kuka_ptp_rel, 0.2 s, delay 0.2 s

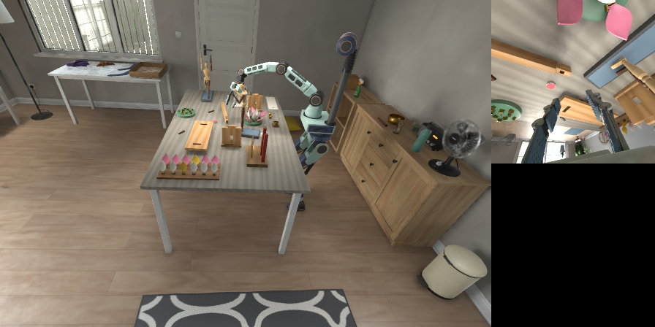R joints 22 55 0 57 33 62 94, 726 -146 191, 34 37 -87, -76 65 -2, 61. Torso joints 374. Base. Camera 618 1800 1024, -3 -80 -60, -100 -1 6

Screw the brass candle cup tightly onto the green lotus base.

PTP_REL {A1 1.23, A2 -4.61, A3 2.10, A4 6.07, A5 -6.94, A6 3.83, A7 -13.88}
GRIP(65.5)
